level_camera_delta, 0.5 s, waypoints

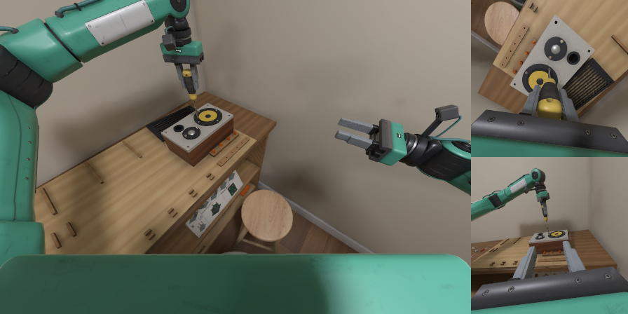R 281 271 318, -87 0 50, 50 0 87, 48. L -156 259 535, 0 100 -1, -98 0 19, 33. Base. Head 0 50. Camera 539, 0 77 63, 100 0 0

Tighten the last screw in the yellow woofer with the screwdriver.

R500500500 L500498498500378500467 B500500500
